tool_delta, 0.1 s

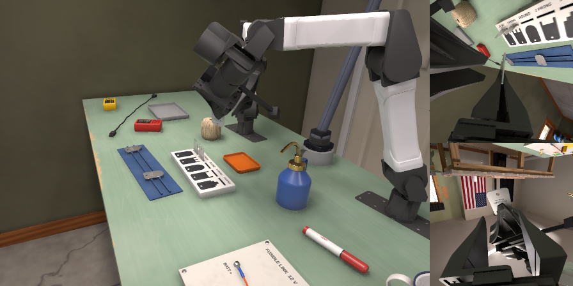R 31 223 731, -46 20 -87, 88 22 -42, 54. L 18 232 697, -40 66 64, -44 47 -76, 1. Camera 423, 1 40 92, 100 -3 0

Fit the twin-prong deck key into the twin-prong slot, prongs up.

R496505464498502500500 L504504505498503508499
